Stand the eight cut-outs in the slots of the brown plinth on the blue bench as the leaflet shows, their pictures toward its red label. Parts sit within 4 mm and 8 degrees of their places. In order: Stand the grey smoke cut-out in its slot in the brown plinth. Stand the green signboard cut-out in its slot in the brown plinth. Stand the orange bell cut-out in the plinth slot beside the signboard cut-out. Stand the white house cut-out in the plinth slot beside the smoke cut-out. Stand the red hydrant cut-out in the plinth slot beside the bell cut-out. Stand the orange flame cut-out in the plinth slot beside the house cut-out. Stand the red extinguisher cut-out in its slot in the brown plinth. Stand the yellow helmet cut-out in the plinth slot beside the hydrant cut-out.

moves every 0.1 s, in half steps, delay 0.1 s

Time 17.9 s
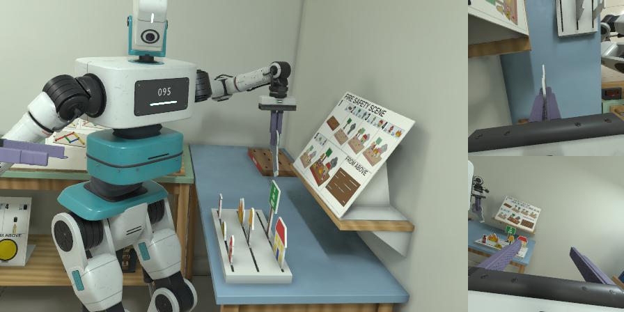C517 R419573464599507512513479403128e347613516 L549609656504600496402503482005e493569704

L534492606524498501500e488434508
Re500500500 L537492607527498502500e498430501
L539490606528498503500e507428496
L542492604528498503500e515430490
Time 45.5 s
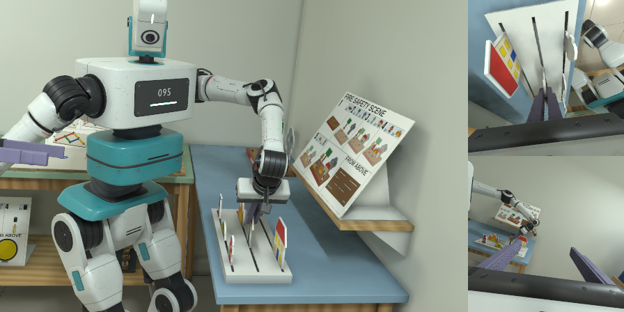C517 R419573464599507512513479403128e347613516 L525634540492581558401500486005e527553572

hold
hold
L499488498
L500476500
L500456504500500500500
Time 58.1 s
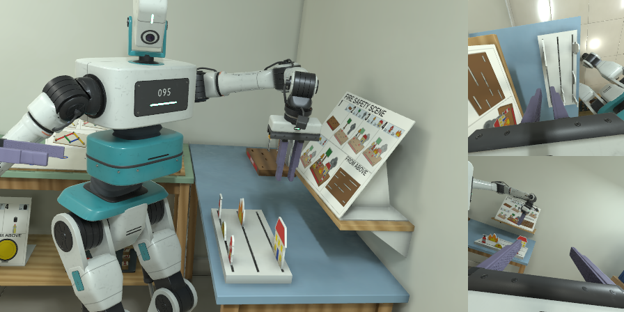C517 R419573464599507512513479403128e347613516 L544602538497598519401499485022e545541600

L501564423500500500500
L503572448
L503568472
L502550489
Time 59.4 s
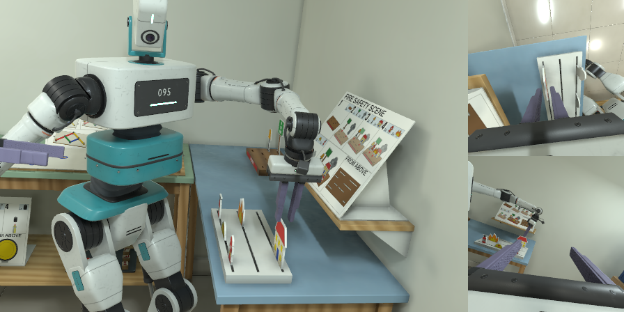C517 R419573464599507512513479403128e347613516 L544623520496598520401499485022e536552581

L500554504
L499560506
L498556504499502498500
L499542503
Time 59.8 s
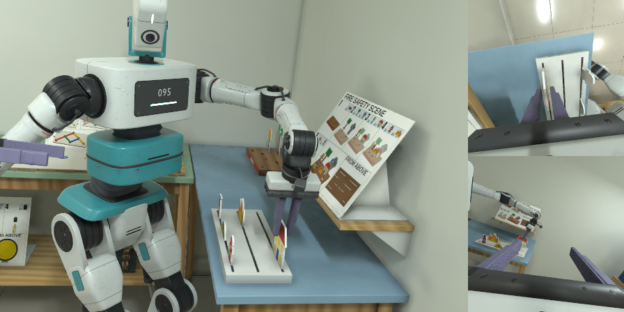C517 R419573464599507512513479403128e347613516 L544635521497598520401500486022e536558581

L501526502
L501512502
hold
L500500500
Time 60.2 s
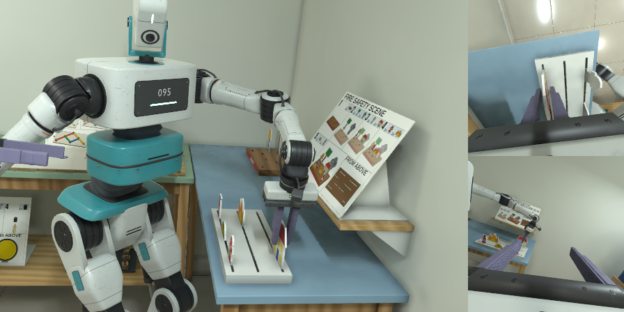C517 R419573464599507512513479403128e347613516 L544640522497598520401500486022e536561581

L500500500500500500478
hold
L500500500
hold
hold
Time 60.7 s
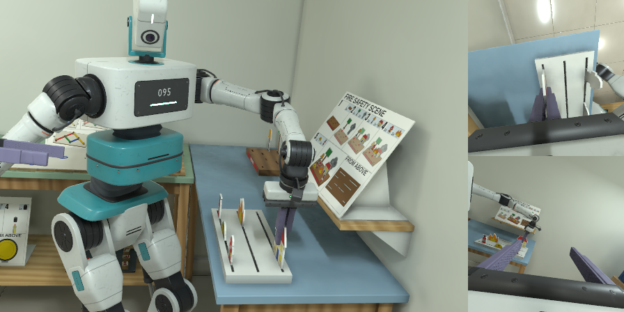C517 R419573464599507512513479403128e347613516 L544640522498598520401500486004e536561582

hold
L500488500
L500474500
L500452507
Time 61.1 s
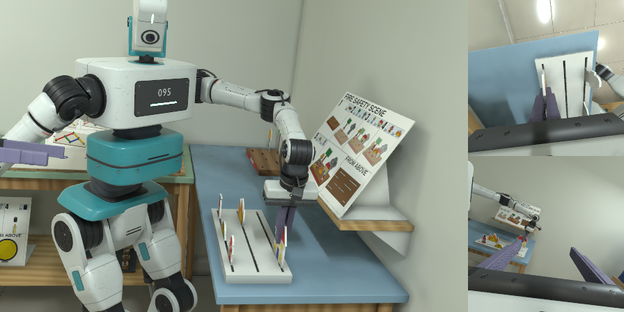C517 R419573464599507512513479403128e347613516 L544638522497598520401500486004e537561582

L500436519
L501436547
L502446574
L503460595
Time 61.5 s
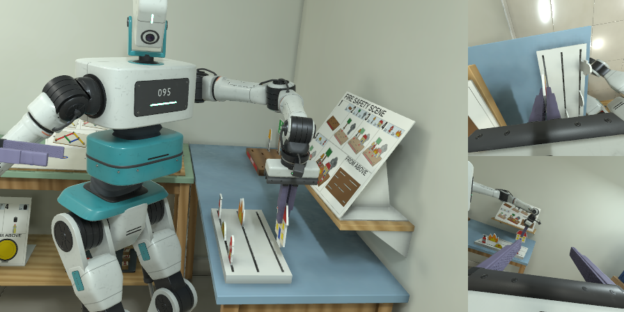C517 R419573464599507512513479403128e347613516 L544625529498598519401501487004e541554588

L503474605498500501500
L502486608
L501492610498498501500
L503498609498498501500
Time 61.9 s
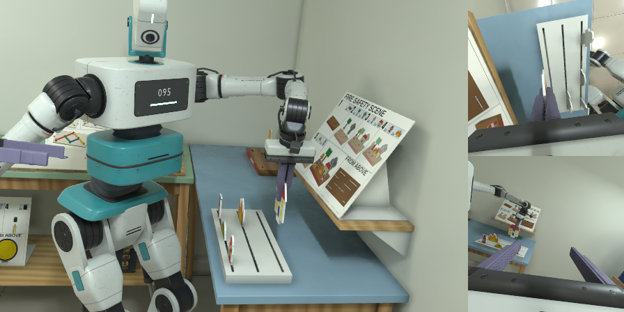C517 R419573464599507512513479403128e347613516 L545620552499598517401501487004e550549612

L502502608498500501500e505498613
L502504608498500501500e495498612
L503504609498500501500
L501506610498500501500
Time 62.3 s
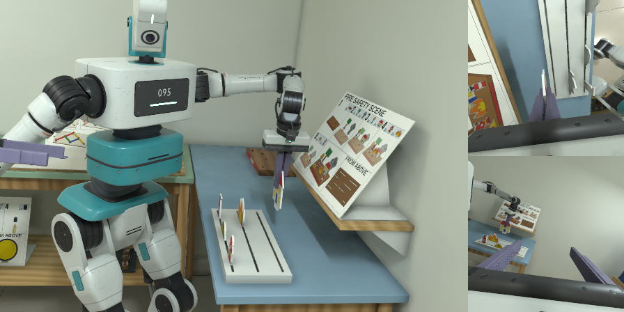C517 R419573464599507512513479403128e347613516 L545620575499599514401501486004e551549638

L501506610498500501500
L501504610498500501500
L502504608
L500504609500500500500
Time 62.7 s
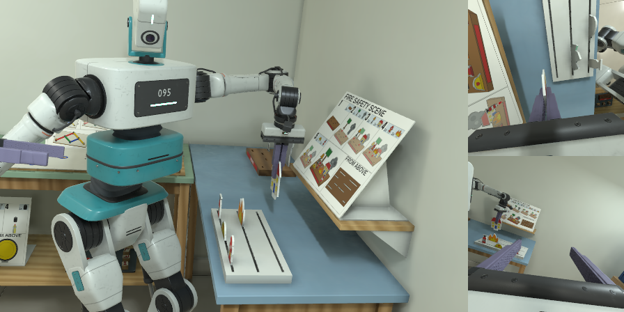C517 R419573464599507512513479403128e347613516 L546621600499599511401500486004e544553664

L500504609
L498502608500498500500
L496502609
L494500610501500502500
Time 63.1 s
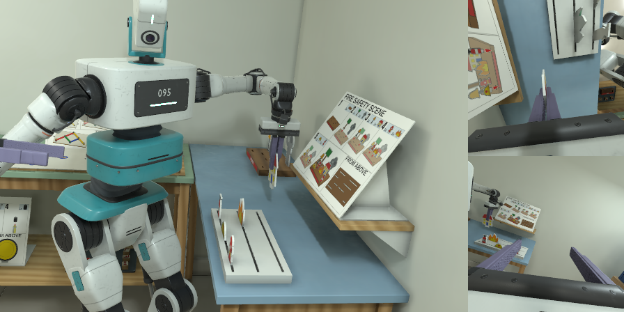C517 R419573464599507512513479403128e347613516 L545622624499600510401501486004e527559686

L496496609
L500496609
L507494607e412502537
L512492608504500500500e421478529
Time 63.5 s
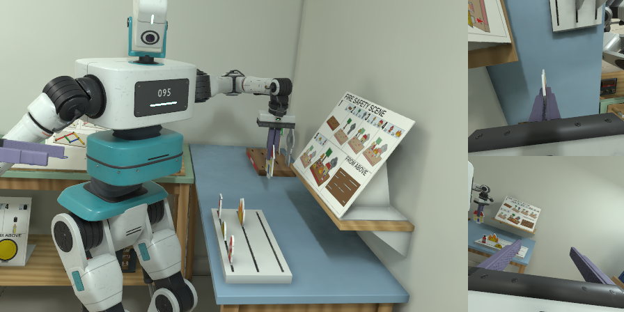C517 R419573464599507512513479403128e347613516 L545621648498600510401500486004e504564700

L517492608506500501500e435462520
Re501494502 L521490608506500501500e446462513
L524490608504500500500
L523490606506500498500
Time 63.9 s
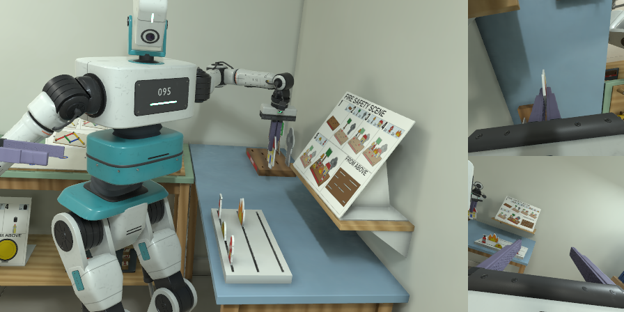C517 R419573464599507512513479403128e347613516 L549619672497599512401499486004e489558705

L523490606507500500500
L525492607507500500500e491498501
L527492606e496502500
L525496607506500498500e500498500
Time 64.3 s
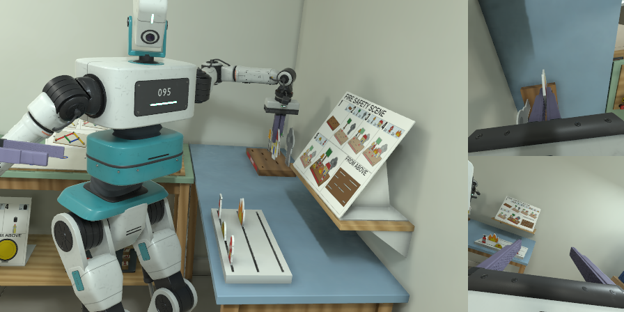C517 R419573464599507512513479403128e347613516 L554617696497599516401499486004e484556706

L525500607507500500500e511494498
L527508606e519496497
L527516602504500500500e524502497
L522530588506500498500e527506497
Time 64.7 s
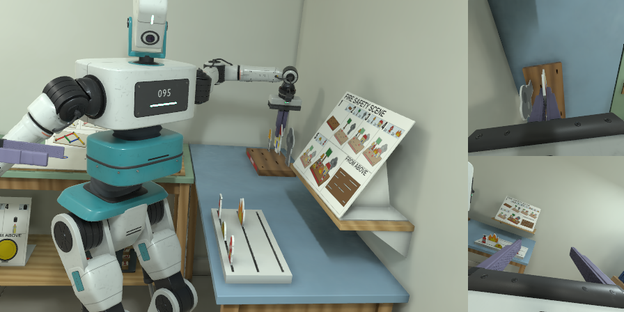C517 R419573464599507512513479403128e347613516 L559618720496598518401499485004e486555705

L519542571
L515550545
L509552522
L506544506
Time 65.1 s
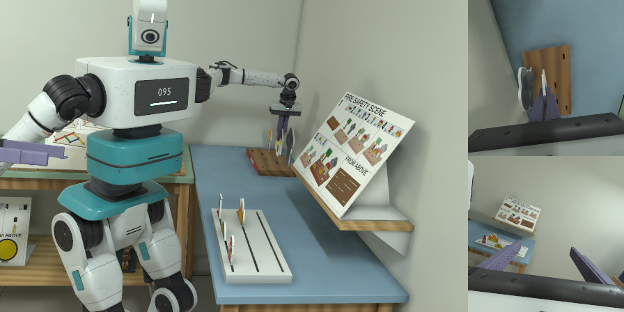C517 R419573464599507512513479403128e347613516 L562627733497598520401500485004e491557705

L503532501
L501516497
L501504497
hold
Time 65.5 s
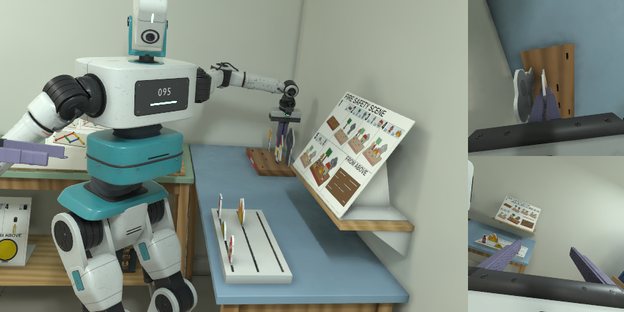C517 R419573464599507512513479403128e347613516 L563633734497598521401500486004e492558704

L500500500
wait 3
L500504500
L500506500
L500508500
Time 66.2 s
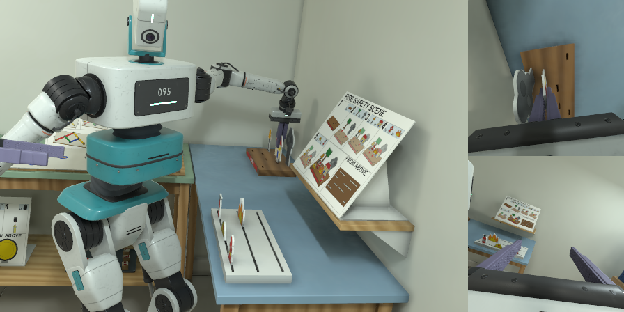C517 R419573464599507512513479403128e347613516 L563633734497598520401500486004e492558704

L500510500
L500512500
L500512500
L500510500e503508501
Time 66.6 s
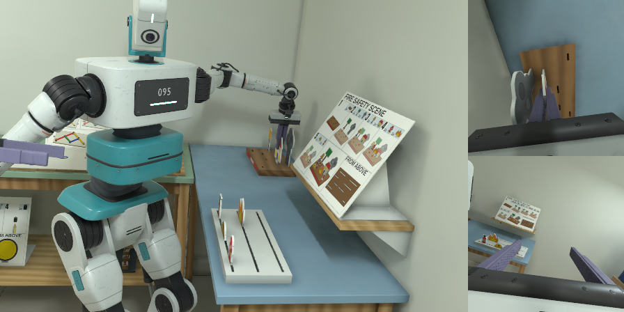C517 R419573464599507512513479403128e347613516 L563635734497598520401500485004e492558704

L500510500e503508501
L500512500e503504501
L500512500e501506497
L500508500e500502500
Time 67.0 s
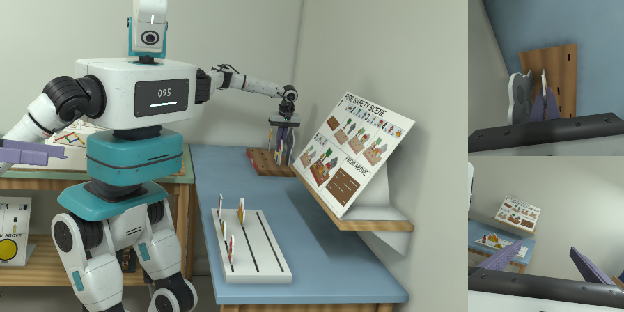C517 R419573464599507512513479403128e347613516 L563638734497598520401500485004e492559704

L500504500e500498500
Le500498500
hold
hold
L500502500500500500514
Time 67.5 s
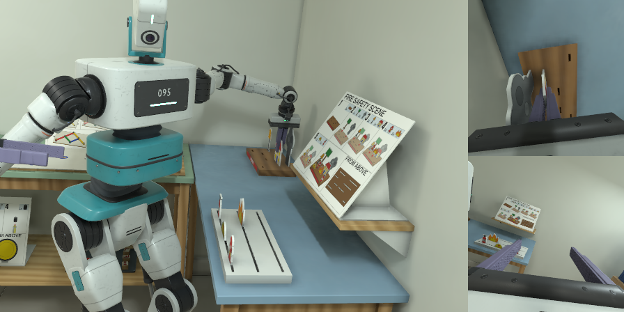C517 R419573464599507512513479403128e347613516 L563639734497598520401500485004e492559704

hold
hold
hold
L500494500
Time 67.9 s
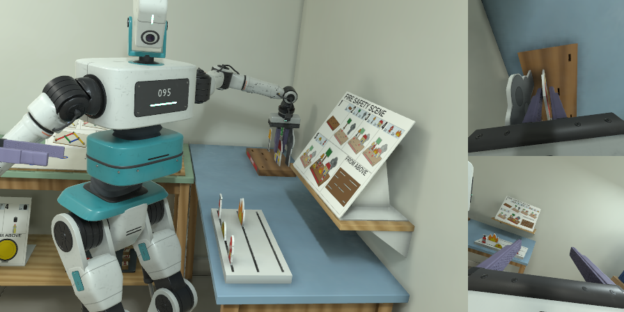C517 R419573464599507512513479403128e347613516 L563639734497598520401500485018e492559704

L500484500
L499466498
L500444493
L499426484e489490502
